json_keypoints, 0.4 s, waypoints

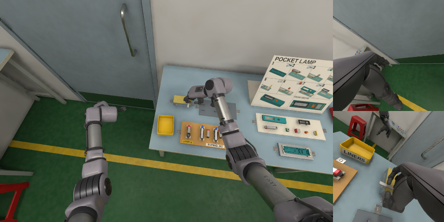R 560 -279 880, -1 1 -100, 57 82 0, 8, tips 15 30 108, 22 63 109, 5 43 74, -11 40 66, -27 37 60. L 664 219 834, 3 20 -98, -93 -34 -10, 96, tips 15 12 123, 26 -105 124, 5 -106 125, -16 -106 122, -40 -102 103. Base. Camera 218 -17 1644, 40 -12 -91, -29 -96 0
{"right": {"points": [560.5, -279.6, 1000.4, 551.6, -290.0, 880.4, 567.5, -267.3, 880.5], "thumb": [15.3, 30.3, 108.4], "index": [22.3, 62.8, 109.2], "middle": [5.0, 43.2, 74.1], "ring": [-11.3, 40.2, 66.3], "little": [-27.0, 37.4, 59.7]}, "left": {"points": [660.0, 194.9, 951.4, 609.5, 199.0, 828.1, 717.9, 238.7, 839.7], "thumb": [15.0, 12.0, 123.1], "index": [25.9, -105.4, 124.4], "middle": [5.0, -106.2, 125.3], "ring": [-16.1, -106.3, 121.7], "little": [-39.7, -102.0, 103.2]}, "base": [0.0, 0.0, 0.000]}

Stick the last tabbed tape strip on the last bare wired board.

{"right": {"points": [592.1, -269.2, 1000.9, 583.8, -280.1, 880.9, 599.7, -257.4, 881.0], "thumb": [15.4, 30.3, 108.4], "index": [22.3, 62.8, 109.1], "middle": [5.0, 43.5, 73.7], "ring": [-11.4, 40.2, 66.4], "little": [-27.0, 37.4, 59.8]}, "left": {"points": [659.6, 194.9, 951.0, 608.9, 198.9, 827.8, 717.3, 238.6, 839.1]}, "base": [0.1, 0.1, 0.000]}
